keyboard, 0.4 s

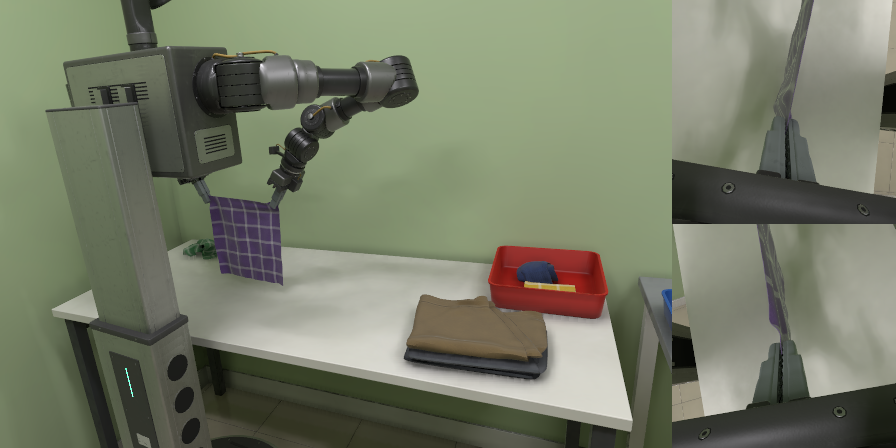R -209 340 1337, -49 83 26, 48 0 88, 2. L -445 341 1466, 39 90 -21, -48 0 -88, 2. Base. Camera 636, -2 30 95, 100 8 0

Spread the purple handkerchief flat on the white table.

R> a4 f5 s9 j1 x2 L> a5 f5 s8 x2
